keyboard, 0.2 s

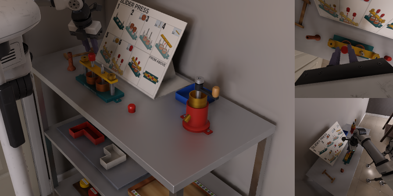R -213 593 1336, 13 95 29, 92 -1 -38, 24. Base. Camera 745, 0 52 85, 100 1 0

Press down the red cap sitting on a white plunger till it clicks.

> f5 x24
